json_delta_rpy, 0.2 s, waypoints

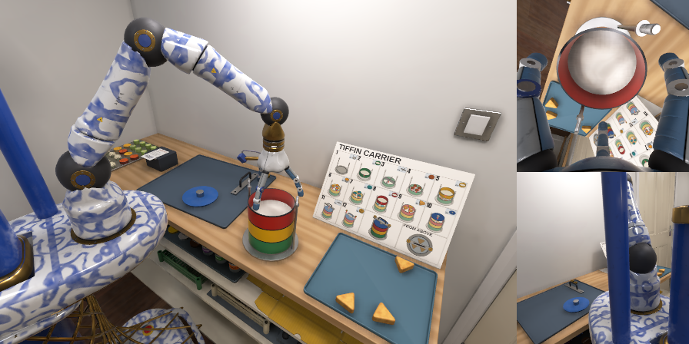R 493 -203 199, 0 -1 -100, 95 30 0, 142, tips 0 -86 144, 75 43 144, -74 43 144. Base. Camera 46 -694 648, 54 68 -50, 78 -62 0

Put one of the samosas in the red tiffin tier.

{"arm": {"position": {"x": -0.1, "y": 0.4, "z": 29.2}, "thumb": {"thumb_x": 0.0, "thumb_y": -0.8, "thumb_z": -0.8}, "index": {"index_x": 0.7, "index_y": -0.6, "index_z": -0.2}, "middle": {"middle_x": 0.0, "middle_y": 0.2, "middle_z": -0.1}}, "base": {"forward": 0.0, "left": 0.1, "turn_left": 0.0}}
